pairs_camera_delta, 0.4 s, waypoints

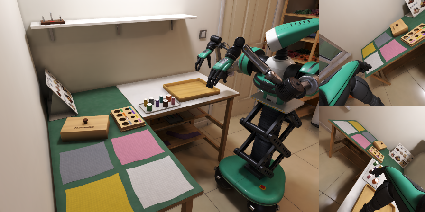R 330 -284 1650, 0 88 47, -86 24 -45, 96, tips 15 -12 123, 23 106 124, 6 106 125, -10 40 66, -21 39 60. L 302 -122 1167, 0 89 46, 86 -24 45, 96, tips 15 12 123, 21 -106 124, 4 -106 125, -13 -107 122, -28 -104 102. Base. Camera 815, 0 -88 -47

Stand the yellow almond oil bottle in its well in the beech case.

R: position x=-1 y=+0 z=+0 thumb thumb_x=+0 thumb_y=+0 thumb_z=+0 index index_x=+0 index_y=+0 index_z=+0 middle middle_x=+0 middle_y=+0 middle_z=+0 ring ring_x=+0 ring_y=+0 ring_z=+0 little little_x=+0 little_y=+0 little_z=+0 | L: position x=-1 y=+0 z=+0 | base forward=+62 left=-2 turn_left=-0.1
